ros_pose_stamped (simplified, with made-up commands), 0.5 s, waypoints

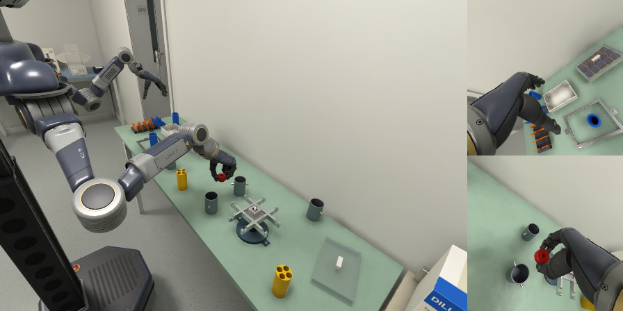R 508 -379 164, 0 0 -100, 99 -10 0, 27, tips 15 25 124, 24 68 125, 6 67 125, -10 43 56, -22 42 51. L 546 302 292, 0 0 -100, -100 0 0, 96, tips 15 12 123, 21 -106 124, 4 -106 125, -13 -107 122, -28 -104 102. Base. Camera 99 -908 657, 56 65 -51, 77 -63 5
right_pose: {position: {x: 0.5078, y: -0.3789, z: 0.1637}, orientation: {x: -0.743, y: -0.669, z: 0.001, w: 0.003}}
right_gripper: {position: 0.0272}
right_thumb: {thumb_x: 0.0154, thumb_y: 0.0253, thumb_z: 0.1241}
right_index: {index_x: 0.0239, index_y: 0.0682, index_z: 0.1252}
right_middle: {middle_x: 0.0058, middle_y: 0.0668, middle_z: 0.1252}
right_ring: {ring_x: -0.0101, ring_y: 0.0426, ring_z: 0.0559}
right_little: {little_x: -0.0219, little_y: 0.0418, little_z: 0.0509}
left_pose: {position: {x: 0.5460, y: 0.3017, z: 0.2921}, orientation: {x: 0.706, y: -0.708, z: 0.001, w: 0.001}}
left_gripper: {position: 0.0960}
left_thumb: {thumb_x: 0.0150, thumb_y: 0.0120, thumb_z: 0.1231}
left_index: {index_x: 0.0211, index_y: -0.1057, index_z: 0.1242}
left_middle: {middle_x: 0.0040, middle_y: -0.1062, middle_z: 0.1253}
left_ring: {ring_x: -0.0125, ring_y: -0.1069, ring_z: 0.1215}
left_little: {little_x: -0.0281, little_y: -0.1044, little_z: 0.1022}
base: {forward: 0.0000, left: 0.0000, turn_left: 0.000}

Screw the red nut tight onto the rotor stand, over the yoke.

right_pose: {position: {x: 0.5279, y: -0.5002, z: 0.1629}, orientation: {x: -0.742, y: -0.670, z: 0.001, w: 0.001}}
right_gripper: {position: 0.0129}
right_thumb: {thumb_x: 0.0184, thumb_y: 0.0542, thumb_z: 0.1135}
right_index: {index_x: 0.0217, index_y: 0.0521, index_z: 0.1202}
right_middle: {middle_x: 0.0053, middle_y: 0.0521, middle_z: 0.1189}
right_ring: {ring_x: -0.0096, ring_y: 0.0414, ring_z: 0.0571}
right_little: {little_x: -0.0214, little_y: 0.0414, little_z: 0.0513}
left_pose: {position: {x: 0.5461, y: 0.3016, z: 0.2920}, orientation: {x: 0.706, y: -0.708, z: 0.001, w: 0.001}}
base: {forward: 0.0001, left: -0.0002, turn_left: 0.000}
